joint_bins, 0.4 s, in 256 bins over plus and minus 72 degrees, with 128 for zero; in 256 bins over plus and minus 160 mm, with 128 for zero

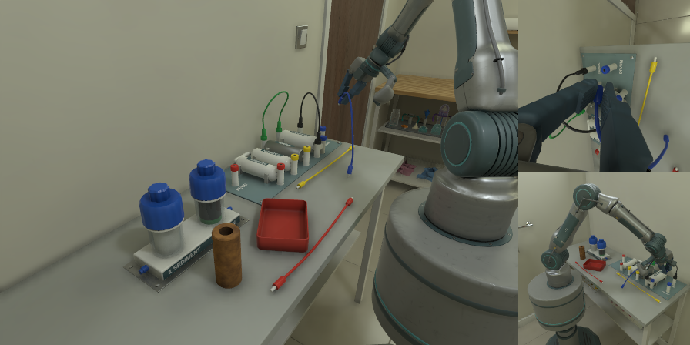R joints 32 30 99 44 39 -158, 624 -246 195, 50 21 -84, -86 -1 -52, 11. Torso joints 149. Base. Camera -206 664 508, 75 -48 -46, -54 -84 0

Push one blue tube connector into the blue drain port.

126 147 101 123 153 149 0 128 128 128 128
